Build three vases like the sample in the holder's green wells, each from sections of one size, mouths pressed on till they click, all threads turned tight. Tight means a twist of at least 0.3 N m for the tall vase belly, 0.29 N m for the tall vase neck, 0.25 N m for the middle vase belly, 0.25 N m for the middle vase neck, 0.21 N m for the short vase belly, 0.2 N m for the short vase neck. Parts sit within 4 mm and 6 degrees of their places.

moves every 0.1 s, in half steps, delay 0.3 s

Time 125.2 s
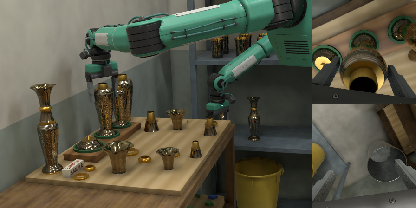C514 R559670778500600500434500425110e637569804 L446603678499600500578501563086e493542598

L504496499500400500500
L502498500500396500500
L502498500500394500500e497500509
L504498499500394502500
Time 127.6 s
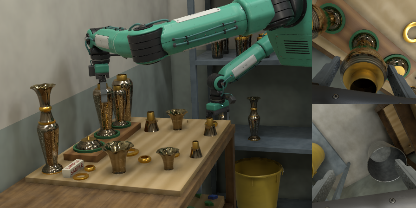C514 R559670778500600500434500425110e637569804 L446603678499600500536500407086e494547598

L504498499502396502500
L502496502502396502500e499504506
L502496500502394500500
L502496502500402500500
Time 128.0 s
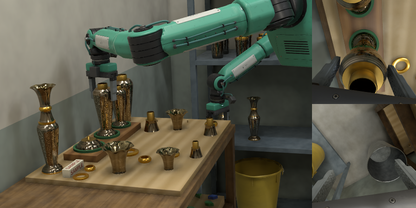C514 R559670778500600500434500425110e637569804 L446603678499600500591501459086e494548598

L504498499500438500500
L504498501500476500500
hold
hold
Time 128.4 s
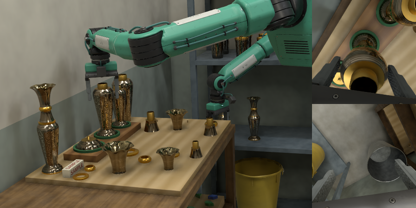C514 R559670778500600500434500425110e637569804 L446603678499600500597501523086e494549598

L502496500500502500460
L502496500500502500460
L504498499500500500460
L504498499500500502490
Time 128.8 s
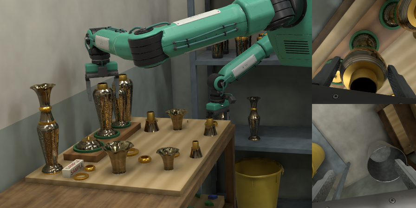C514 R559670778500600500434500425110e637569804 L446603678499600499597501524082e494549598

L504502499500500502490
L502508500500500500490
L502512500
L504516499
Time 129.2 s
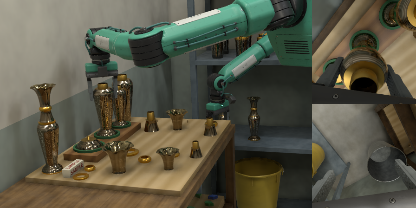C514 R559670778500600500434500425110e637569804 L446603678499600500597501524075e494549598

hold
L504518499
L504518499500506500500
L504518499498540498500
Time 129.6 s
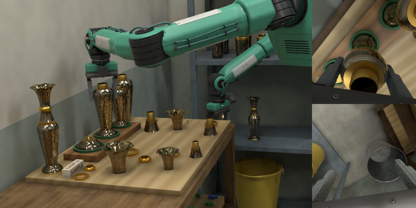C514 R560670778500600500434500425110e637569804 L446603678499600500597501524075e494549598

L504518499498574498500
L504518499498592498500
L504516499498596498500
L504518499498596498500
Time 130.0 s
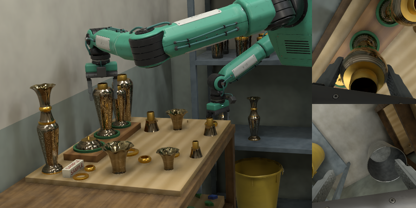C514 R560670778500600500434500425110e637570804 L446604678499600500600501497075e494549598

L504518499498596498500
L504518497498596498500
L504516497498596500500
L504516499498596500500
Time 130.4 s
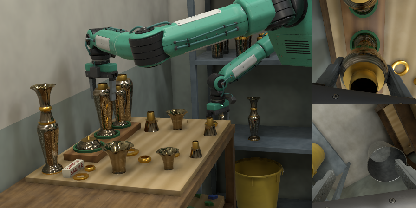C514 R560670778500600500434500425110e637570804 L446604679499600500575501434075e494549599

L504518499498596498500
L504518499498596498500
L504516499498596498500
L504516497498596498500
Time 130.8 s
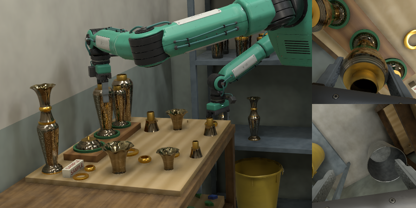C514 R560670778500600500434500425110e637569804 L446604679498600500515500401075e494549598

L504518497498596500500
L504518497498594500500
L504518497498596498500
L504518497498596498500
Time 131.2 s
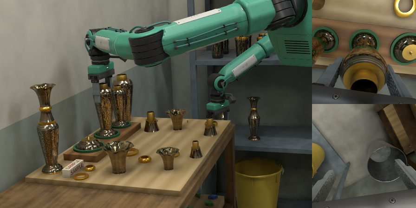C514 R560670778500600500434500425110e637569804 L446604679499600500455500411075e494548598

L504518497498596500500
L504518497498596500500
L504518497496596501500
L504520497496596501500
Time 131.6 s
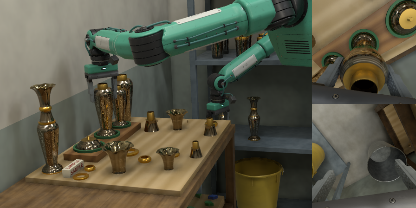C514 R560670778500600500434500425110e637569804 L446604679499600501405499468075e494548598

L504518497498596500500
L504518497498596500500
L504520497498596498500
L504520497498596498500
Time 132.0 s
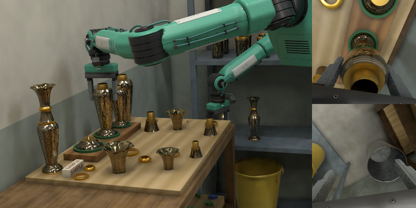C514 R560670778500600500434500425110e637569804 L446604679499600500407499537075e494548598

L504518497498586500500
L504518497498572500500
L504518497498552500500
L504518497500534500500
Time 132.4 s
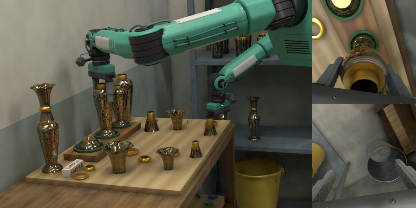C514 R560670778500600500434500425110e637569804 L446604679499600500449499586075e494548598

L502518498500520500500
hold
hold
L500500500500500500500
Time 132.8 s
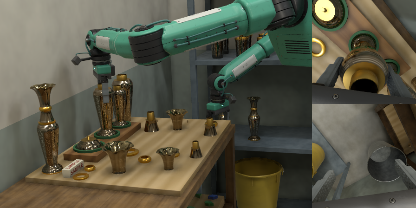C514 R560670778500600500434500425110e637569804 L446604678498600500472500596075e494548598

hold
hold
hold
hold
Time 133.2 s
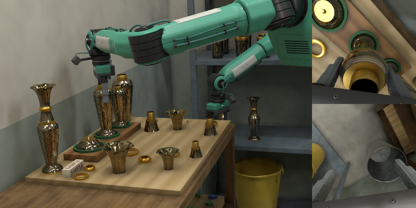C514 R559670778500600500434500425110e637570804 L446604678499600499473500596075e494548598

L502496500500500500500
hold
hold
hold
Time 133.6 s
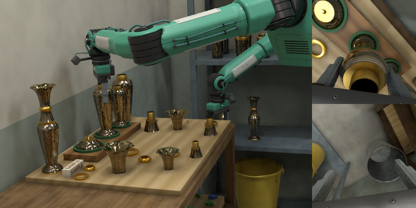C514 R559670778500600500434500425110e637569804 L446604678499600500473500596075e494547598

L504496499500500500533
hold
hold
hold
hold
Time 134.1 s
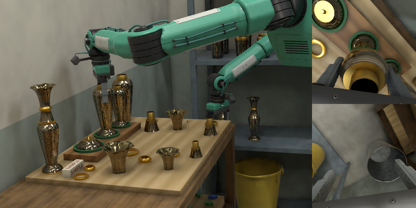C514 R559670778500600500434500425110e637569804 L446604678499600500473500596090e494547598

L504492499500502500500
L506488499498504500500
L506466499
L504436501
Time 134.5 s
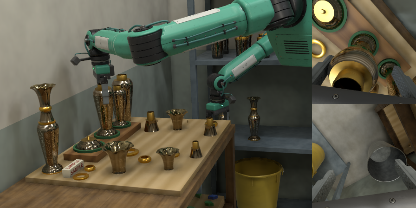C514 R559670778500600500434500425110e637569804 L446604678499600500473500596108e494547598

L502420502
L505424503
L517440515500494500500
L532456533500484500500
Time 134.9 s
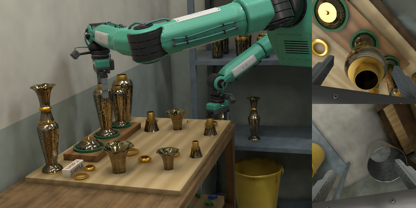C514 R559670778500600500434500425110e637569804 L446595678499600499474500597108e493544598

L542472553500474500500
L545482567500466500500
L542490576500462500500e487504563
L536494577500462500500e488502567
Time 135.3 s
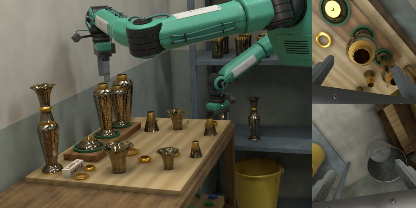C514 R559670778500600500434500425110e637569804 L449584682499600500469500595108e492542600

L531498580500462500500
L527500580502462502500
L524502585502462502500
L517502584500462500500
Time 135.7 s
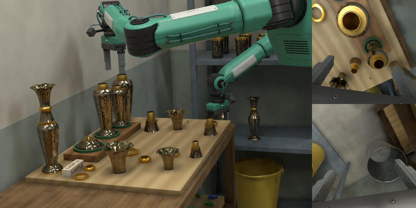C514 R559670778500600500434500425110e637570804 L458582699499600499442500582108e489543615

L509504584500462500500
L505504584502462500500
L499506584502462502500
L495508582500464502500
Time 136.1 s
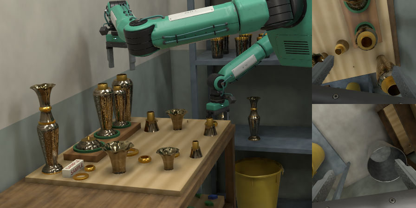C514 R559670778500600500434500425110e637569804 L462583718499600499421500562108e489545633

L490512579500466502500
L485516572500468502500
L483518552500478502500e521492569
L487518531502490502500
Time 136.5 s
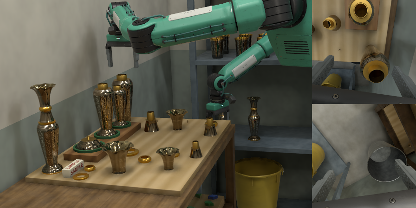C514 R559670778500600500434500425110e637569804 L461585736500600499407500538108e492545652

L494514513
hold
hold
L502498498500500500500
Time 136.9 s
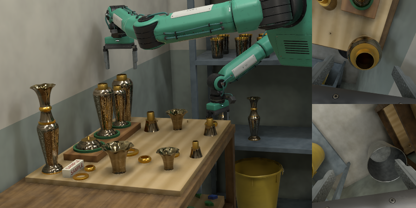C514 R560670778500600500434500425110e637569804 L457589746499600499403499525108e495544661

hold
hold
L502506500
L504518497
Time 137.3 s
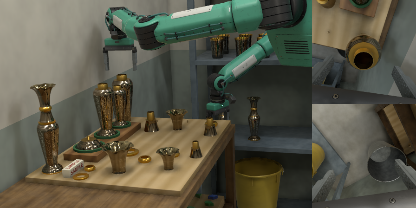C514 R560670778500600500434500425110e637569804 L457590746499600500403499525108e495544661

L504538497
L502554498
L502564500
L502564500
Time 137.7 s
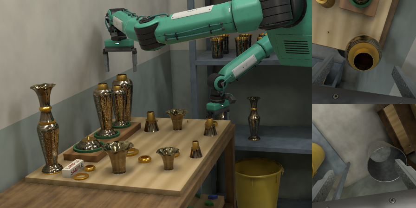C514 R560670778500600500434500425110e637569804 L457593746499600500403499525108e496547661

L504554499
L504536497
L502518498
hold
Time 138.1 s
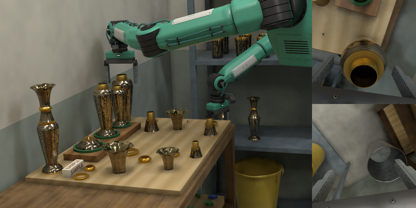C514 R559670778500600500434500425110e637569804 L457607746499600499403499525108e497553662

hold
L504498497500500500460
L504498497500500500460
L502498498500500500460
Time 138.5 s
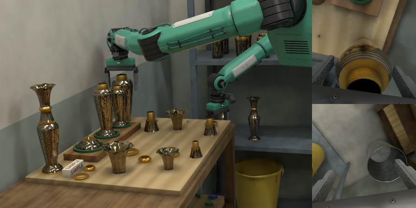C514 R559670778500600500434500425110e637569804 L457611746499600499403499525108e498554662

L502498500500500500490
L502496500500500500490
L502486498500500500490
L502472498
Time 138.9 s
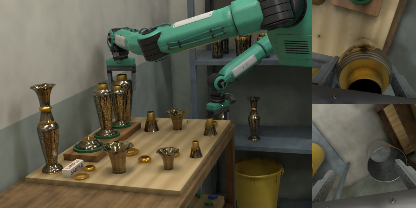C514 R560670778500600500434500425110e637569804 L457611746499600499403499525088e498554662

L504446497e494472503
L504420497e492462503
L509404492500496502500e489458498
L518398487500492500500
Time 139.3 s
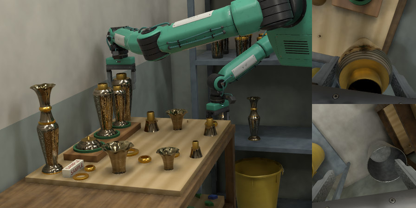C514 R559670778500600500434500425110e637569804 L457607746499600499403500525088e497552661

L529402470500482500500
L542412452502472500500
L551428434502468500500
L553440421500464500500e482488424
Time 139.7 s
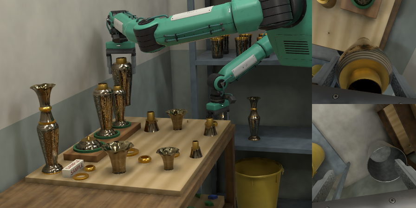C514 R559670778500600500434500425110e637569804 L459588744499600499402499520088e494544657

L551454413500464498500e481466416
L548462408500464498500e484458403
L541470401500464498500e491474406
L534474396500464498500e499490403
